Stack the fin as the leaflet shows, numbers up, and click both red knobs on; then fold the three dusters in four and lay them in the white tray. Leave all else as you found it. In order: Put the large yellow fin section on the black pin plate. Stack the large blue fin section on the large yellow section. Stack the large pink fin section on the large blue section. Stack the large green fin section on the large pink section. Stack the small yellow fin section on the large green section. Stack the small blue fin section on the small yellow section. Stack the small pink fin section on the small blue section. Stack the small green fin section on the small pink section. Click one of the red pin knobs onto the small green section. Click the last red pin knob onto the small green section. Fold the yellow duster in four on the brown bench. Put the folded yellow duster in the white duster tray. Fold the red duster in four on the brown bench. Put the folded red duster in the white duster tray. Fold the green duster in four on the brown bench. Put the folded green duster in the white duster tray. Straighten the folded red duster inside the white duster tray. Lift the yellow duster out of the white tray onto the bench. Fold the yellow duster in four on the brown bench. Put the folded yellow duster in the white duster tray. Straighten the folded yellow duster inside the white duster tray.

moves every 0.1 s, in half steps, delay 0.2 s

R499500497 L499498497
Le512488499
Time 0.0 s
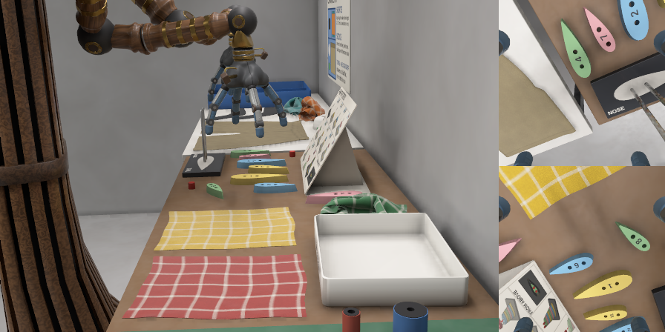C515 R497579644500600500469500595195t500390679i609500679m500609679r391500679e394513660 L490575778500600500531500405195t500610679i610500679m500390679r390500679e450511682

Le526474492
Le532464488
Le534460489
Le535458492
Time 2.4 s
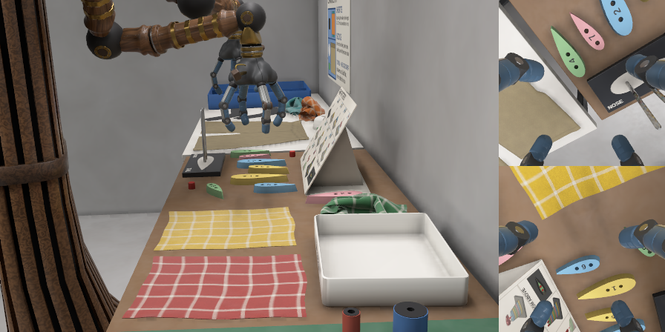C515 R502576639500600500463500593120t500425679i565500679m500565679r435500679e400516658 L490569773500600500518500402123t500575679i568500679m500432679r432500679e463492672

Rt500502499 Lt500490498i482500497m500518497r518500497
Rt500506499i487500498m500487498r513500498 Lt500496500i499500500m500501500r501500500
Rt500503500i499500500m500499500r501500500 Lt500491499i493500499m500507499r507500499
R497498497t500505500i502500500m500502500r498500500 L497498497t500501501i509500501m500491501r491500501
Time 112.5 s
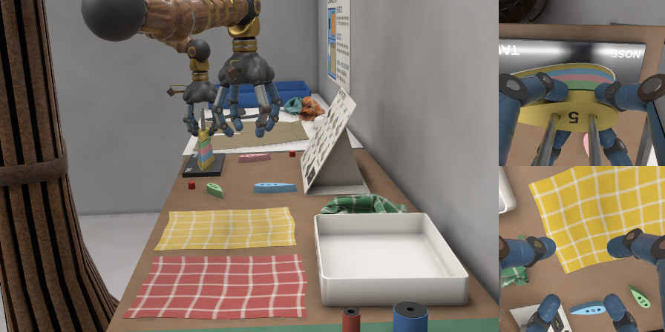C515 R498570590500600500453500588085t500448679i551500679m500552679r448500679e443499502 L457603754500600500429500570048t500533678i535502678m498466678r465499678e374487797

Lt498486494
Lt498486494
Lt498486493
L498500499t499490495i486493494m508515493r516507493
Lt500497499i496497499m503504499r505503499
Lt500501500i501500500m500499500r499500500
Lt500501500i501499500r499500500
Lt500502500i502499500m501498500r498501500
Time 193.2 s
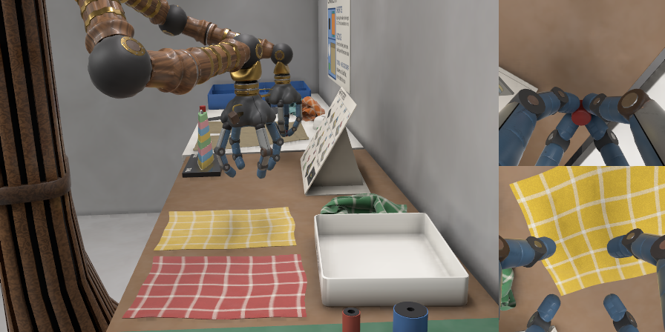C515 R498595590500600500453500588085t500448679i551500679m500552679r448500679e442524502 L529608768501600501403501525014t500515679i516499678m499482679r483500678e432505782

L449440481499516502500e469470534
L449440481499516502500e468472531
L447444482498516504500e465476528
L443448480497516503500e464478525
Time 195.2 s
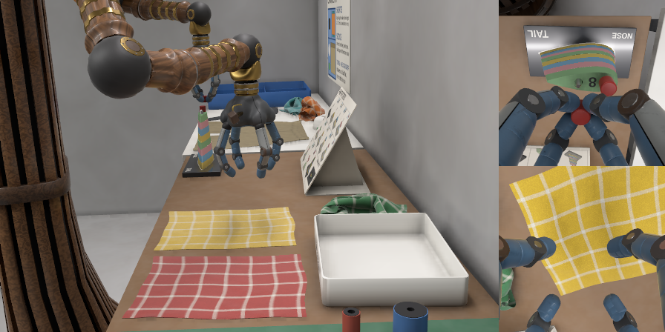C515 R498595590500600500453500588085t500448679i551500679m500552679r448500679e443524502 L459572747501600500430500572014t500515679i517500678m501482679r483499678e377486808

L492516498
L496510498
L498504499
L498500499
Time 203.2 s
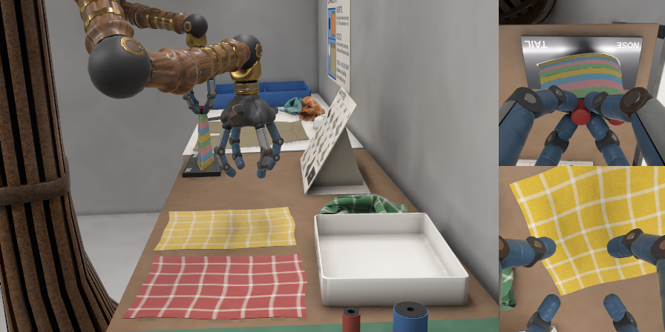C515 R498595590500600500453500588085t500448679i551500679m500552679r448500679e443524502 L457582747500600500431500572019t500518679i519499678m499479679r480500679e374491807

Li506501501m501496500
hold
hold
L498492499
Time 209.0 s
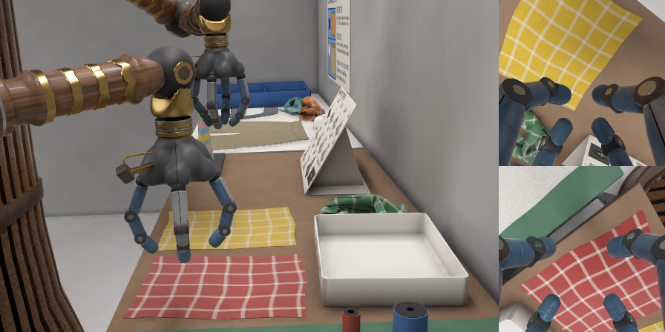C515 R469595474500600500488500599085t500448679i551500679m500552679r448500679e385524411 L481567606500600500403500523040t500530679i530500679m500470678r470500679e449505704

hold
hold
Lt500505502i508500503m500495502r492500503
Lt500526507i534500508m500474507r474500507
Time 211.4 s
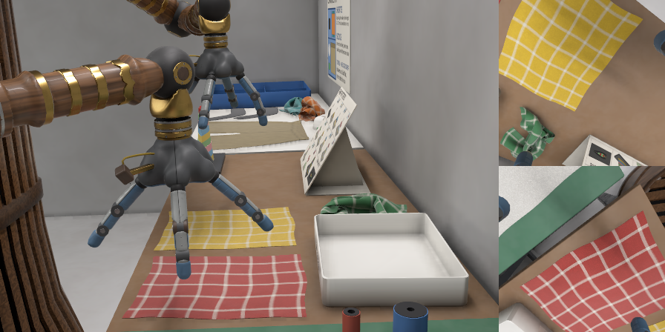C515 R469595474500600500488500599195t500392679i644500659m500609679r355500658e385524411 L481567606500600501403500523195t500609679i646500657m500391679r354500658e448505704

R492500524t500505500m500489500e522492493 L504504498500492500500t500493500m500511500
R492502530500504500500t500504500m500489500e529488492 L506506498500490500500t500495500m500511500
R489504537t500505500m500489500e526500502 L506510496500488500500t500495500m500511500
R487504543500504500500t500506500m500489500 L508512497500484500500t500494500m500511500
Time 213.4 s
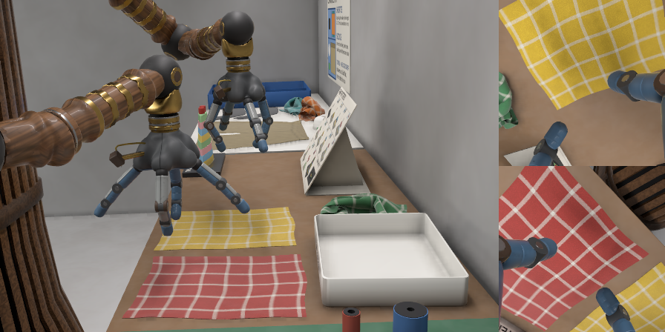C515 R458601521500600499506501600065t500451679i646500657m500536679r354500657e404544433 L494582601500600500407500463067t500550679i646500657m500463680r354500658e447522693

R487506549500506500500t500502499m500495498r500500501e545504523 L512516495500480500500t500499499m500504499
R487504549500506498500t500508496i496500504m500483493r503500503e549500523 L512514495500480498500t500494497i497500503m500512495r503500503
R487504551502506498500t500504500i501500500m500499500r500500501e542504527 L512514495500482498500t500497500i500501500m500501500r500499500
R485506551502504500500t500502501m500504502e528514536 L513514493498482500500t500497501i500500499m500498501
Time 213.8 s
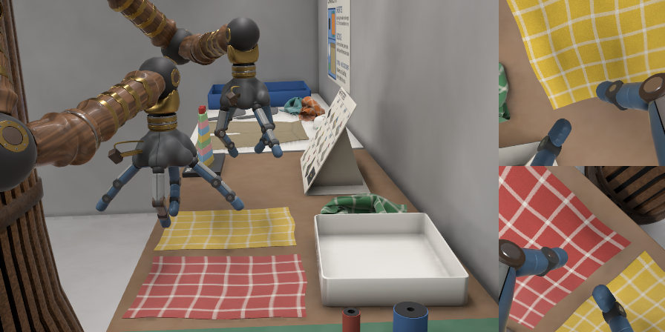C515 R455603532500600499511501599047t500465679i646500657m500531679r354500657e413545439 L497586599499600501414500449047t500536679i646500657m500469679r354500658e447525689

R485506549502504500500t500500502i501500499e515520543 L513514493498482500500t500499502r499500499
R487506549500506500500t500502499i499500500m500496499r501500501e523514540 L512516495500480498500t500499499i502500498m500502499
R487508551500506500500t500509496i497500503m500484493r506500505e534508538 L511516493500480498500t500492496i501500499m500513494r501500501
R489510549502504500500t500501499i502500498m500498499r500499500e521512540 L513514493500482498500t500498500i505500496m500499500r498500498
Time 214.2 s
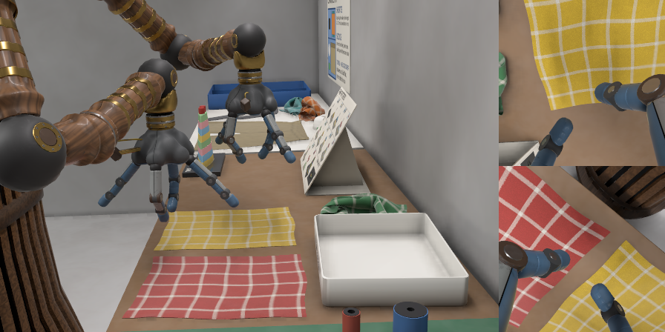C515 R452604544500600500515500599042t500468678i645500659m500530678r355500658e419548446 L501590598499600500422499437043t500534679i642500661m500470678r356500659e446529686

R489512549502504500500t500498502i505500496m500507503r498500498 L515514493500482498500m500495502
R491514549500504498500 L515518493500480500500
R491514547500504498500 L515522493500482500500r497500497
R491514547502504500500 L517528491500482498500
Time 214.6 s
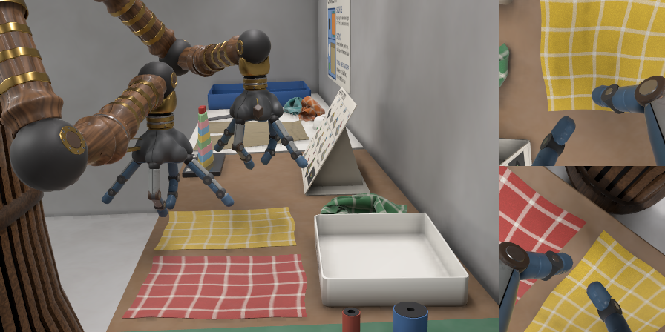C515 R450607555499600500520500598034t500471677i644500659m500524676r356500659e424552456 L504593597500600500433500426037t500530678i643500660m500473677r356500660e446532682

R491516549502504500500i502500498m500501500 L519530491500482498500
R491516549502504498500 L523534492500482498500
R493514548500504498500 L523536490500482498500e506510476
R493514548500504498500e480520553 L523538490500484498500e508510476
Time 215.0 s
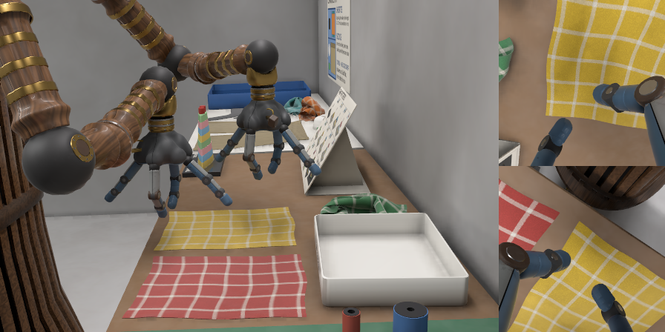C515 R449610567499600500523501597042t500469679i644500659m500530679r354500658e423556468 L508600595500600500444500417041t500531679i644500659m500470679r356500660e445536677

R491516549502504498500 L523538492500484498500e506512476
R491516547502504498500 L523536492500482498500e506514474
R491514547500504498500 L523536490500484498500e506512474
R491516547500504498500 L519540491500486498500e504512476
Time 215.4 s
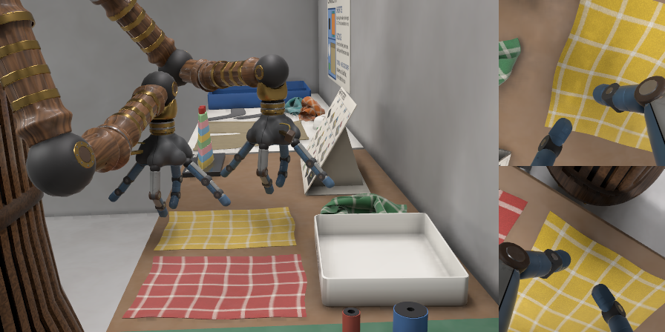C515 R447614578499600500526501597042t500469679i644500659m500531679r354500657e419561480 L514609593499600500456500410042t500531679i645500659m500470679r356500660e446539672

R491518543502504498500 L515540493500488498500e501510478
R494524534502504498500 L510538495500490498500e499510482
R494528526 L506536494e499508484
R497530516 L502534496500498498500e497508488
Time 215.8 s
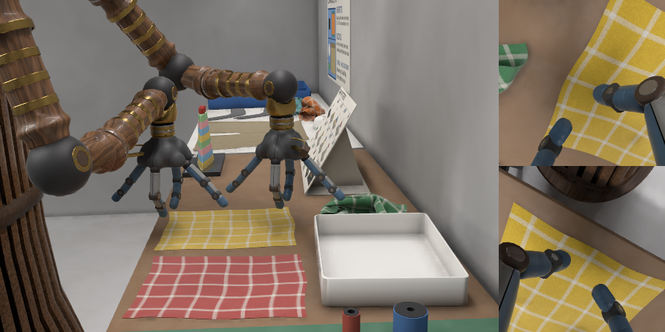C515 R446618589499600499529501596042t500469679i644500659m500531679r354500657e414564491 L519618592499600500467500406042t500531679i645500659m500470679r356500660e447542667

R498530506 L500530498e497506492
R498526502 L498524498e498504494
R498522500 L498516498
R498514498 L498510500
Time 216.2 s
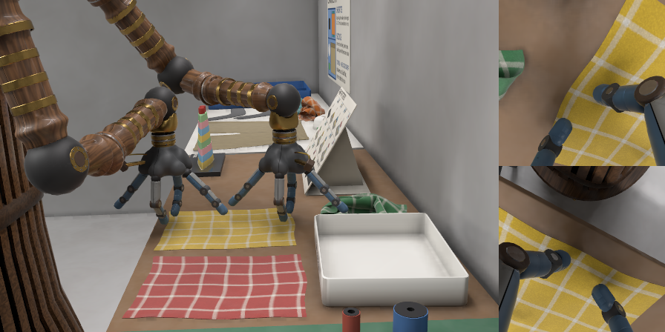C515 R445625593500600499530501595042t500469679i644500659m500531679r354500657e412565495 L520626591500600500470500405042t500531679i645500659m500470679r356500660e447544664

R498508498 L498506498
hold
L496498498
hold
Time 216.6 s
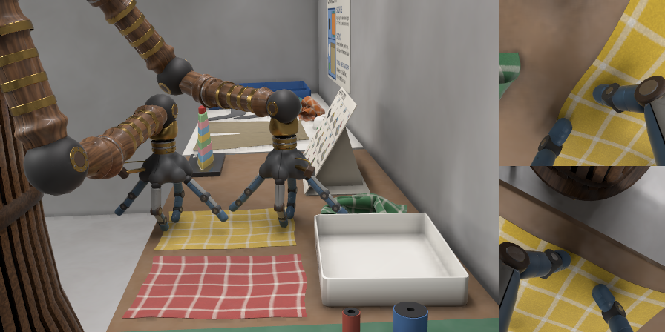C515 R445629593500600500530500595042t500469679i644500659m500531679r354500657e412565495 L520629591500600500470500405042t500531679i645500659m500470679r356500660e446544663

hold
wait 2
R498498496
R498498494 L498498496
hold
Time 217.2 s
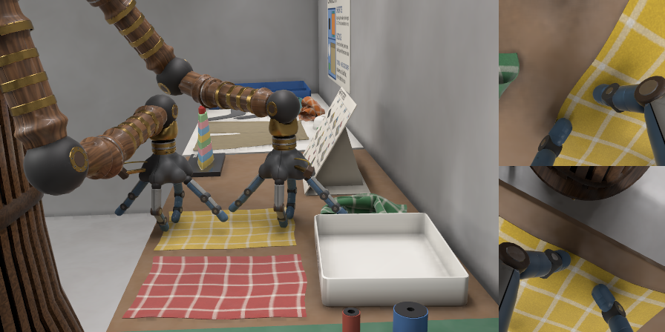C515 R445629593500600500530500595042t500469679i644500659m500531679r354500657e412565495 L520629591500600500469500405042t500531679i645500659m500470679r356500660e446544663

L498498498
hold
hold
R498502498 L498500498
R498506498 L498502498
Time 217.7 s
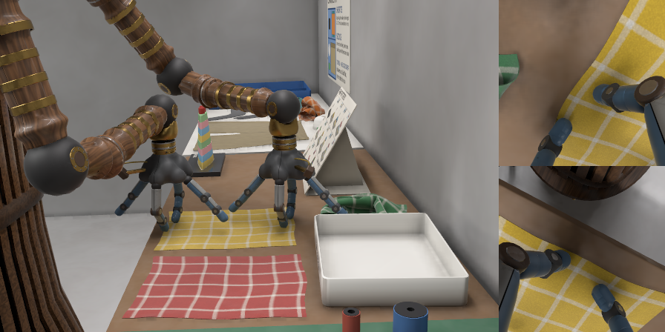C515 R445629592500600500530500595042t500469679i644500659m500531679r354500657e412565494 L520629591500600500470500405042t500531679i645500659m500470679r356500660e446544663

R498508498 L498504498
R498510498 L498506500
R498508498 L498504500
R498508498 L498502498
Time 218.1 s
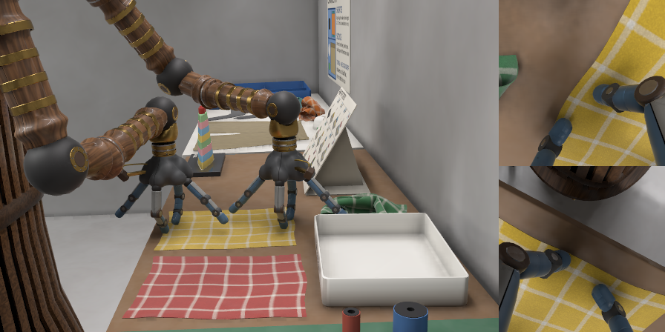C515 R445630593500600500530500595042t500469679i644500659m500530679r354500657e412565494 L520630591500600500469500405042t500531679i645500659m500470679r356500660e446544663

R498506498
R498504498
L498504500m500499501
Rm500502501 Lt500500501
hold
Lm500498501
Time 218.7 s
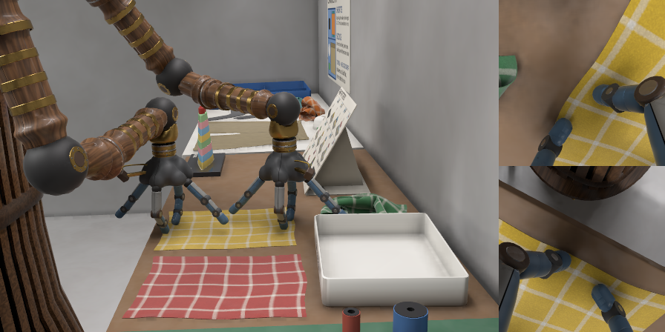C515 R445630593500600500530500595041t500469679i644500659m500530678r354500657e412565494 L520630591500600500469500405041t500530678i645500659m500470678r356500660e446545662

Rt500499501
hold
Ri502500498 L498504500t500500501m500499501r498500498
R498502498t500501500m500499500 Lt500497499i501500499m500503499
Rt500507497i499500500m500490496r504500503 Lt500493497i498500501m500510496r501500500
R498504498t500514494i496500503m500481491r508500506 L498502500t500489495i494500505m500516493r504500503
Rt500515492i493500506m500479489r508500506 L498500498500500500500i492500507m500512494r507500506
Rt500509496i494500505m500487494r508500506 L498500498t500496498i493500505m500506497r506500505
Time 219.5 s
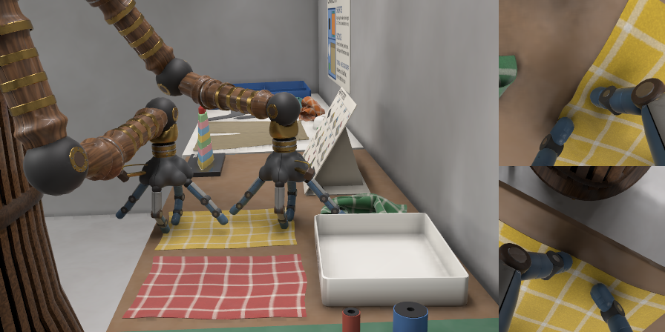C515 R445631592500600500530500595032t500474677i641500662m500525677r356500659e412565494 L520631591500600500469500405030t500525677i641500662m500475677r360500663e446545663

R496500498t500490506i509500492m500514508r493500495 Lt500508504i509500492m500489506r490500491
R498502498t500488507i511500491m500516510r492500494 L498500498t500507504m500490506
R498504498t500495503i509500493m500507505r496500497 L498502500t500501501i507500494m500498502r491500492
R498506498t500495503m500506504r498500498 L498504500t500502501i504500496m500498501r492500493
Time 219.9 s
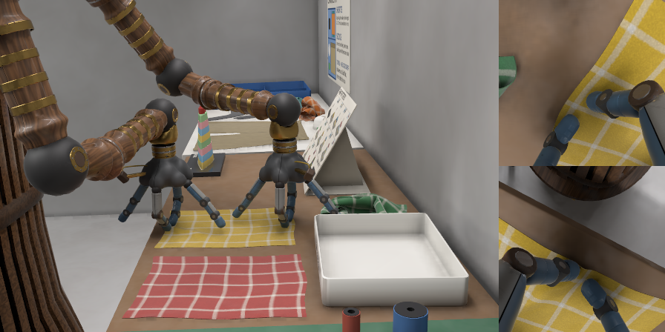C515 R445631593500600500530500595018t500480675i637500665m500518674r358500661e412565494 L520631591500600500469500405024t500522676i639500664m500479676r363500666e446545662

Rt500495503i504500497m500507504r498500498 Lt500498500i498500502m500504499r496500496
Rt500493503m500508504 Lt500495498i493500505m500509496r501500500
R498506498t500494503m500508504 Lr505500504
R498504498t500498501m500502501 Lt500490495i492500506m500515492r504500503
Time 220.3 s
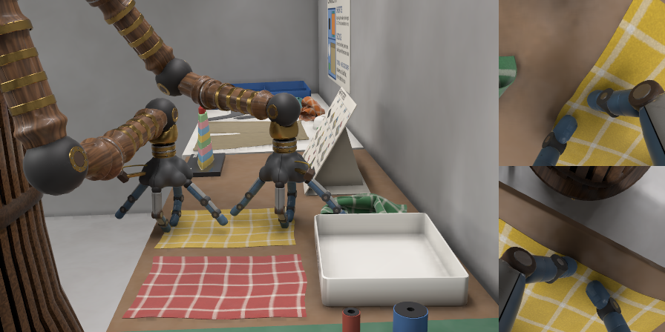C515 R445631593500600500530500595022t500479677i645500658m500520676r355500658e412565494 L520631591500600500469500405022t500521676i643500660m500480676r360500663e446545662

Rt500505498i498500502m500493497r505500505 Lt500491496i492500505m500513493r503500502
Rt500510495i494500505m500485492r508500506 L498500498t500494497i492500505m500509495r502500502
Rt500512494i490500508m500483490r508500506 Lt500499500i492500505m500502500r501500501
Rt500508496i491500507m500489493r508500506 L496500498t500512507i512500492m500482510r483500487
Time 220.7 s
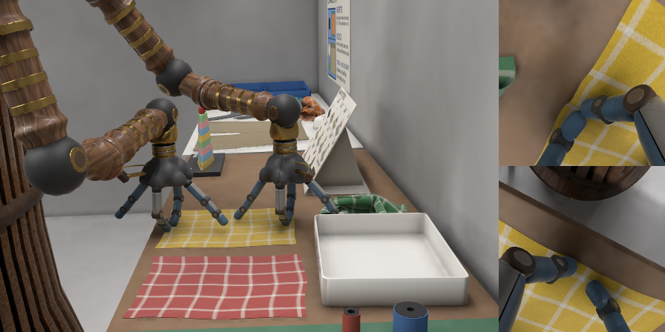C515 R445631593500600500530500595017t500480676i644500659m500518675r356500659e412565494 L520632591500600500469500405000t500511671i632500667m500494668r370500670e446545662

Rt500502500i492500506m500497500r508500506 L498498498t500512507m500482510
Ri492500505r508500505 Li513500491
Rt500502500i492500505m500498500r508500505 Lt500509505i507500494m500490505r495500496
Rt500504499i492500505m500496499r508500505 Lt500509504m500491505
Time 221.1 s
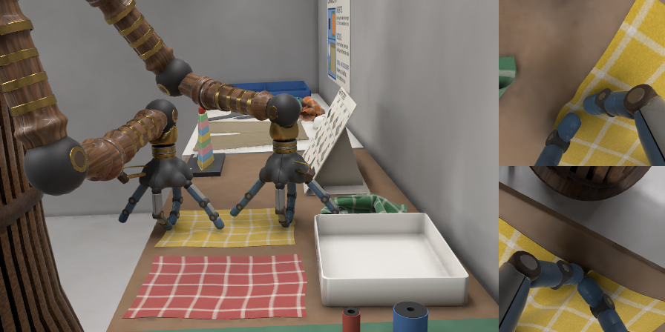C515 R445632593500600500530500595000t500488673i633500668m500507669r367500667e412565494 L520631591500600500469500405014t500517675i641500662m500484675r357500661e446545662

Rt500505499i492500505m500495499r508500505 Lt500510504m501490505
Rr509500505 Lt500511504i504500496m501489505r499500499
Rt500505499i496500502m500496499r508500504 Lt500511505m501488506
Rt500503499m500498500r506500503 Lm501487506
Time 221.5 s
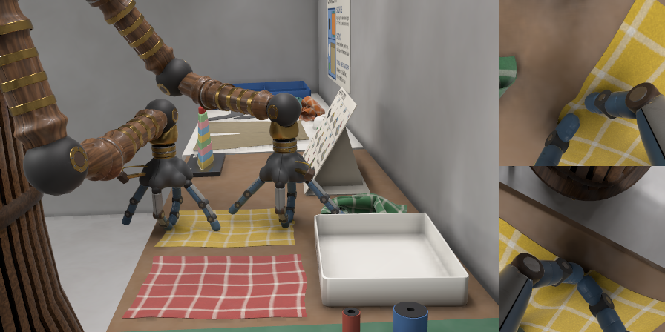C515 R445631593500600500530500595000t500489674i624500674m500506671r376500673e412565494 L520631591500600500469500405017t500519676i642500661m499482676r355500658e446545662

R498500498t500501500i502500499m500500501r501500500 L498502500t500509504m501486506
R498496498t500492502i512500493m500509503r487500493 L498494500
R498488498t500490503i520500486m500514505r476500485 L498488500t500514503m502479505
R498480498t500483504i517500488m500521506 L498486500t500518501m501475503
